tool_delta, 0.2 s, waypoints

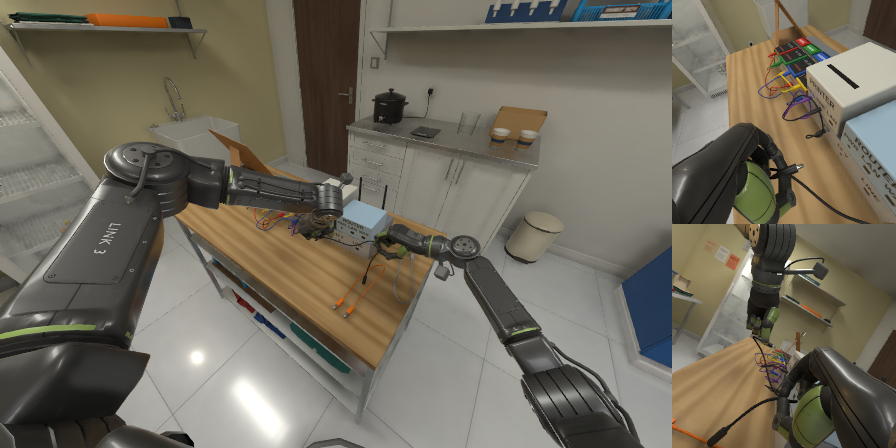R 122 477 463, -60 76 24, -60 -63 49, 0, tips 17 36 107, 20 49 108, 6 46 63, -10 43 55, -22 42 50. L -35 459 512, 31 93 21, 81 -14 -57, 0, tips 17 -36 106, 19 -54 108, 7 -45 62, -10 -42 56, -22 -42 51. Base. Head 16 39. Camera 628, 0 63 77, 100 0 0

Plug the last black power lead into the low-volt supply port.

R493506504496497503501t501511494i502489492m500500500r500500500l500500500 L495484536499502495500t503479487i504519487m500500500r500500500l500500500 B500500500
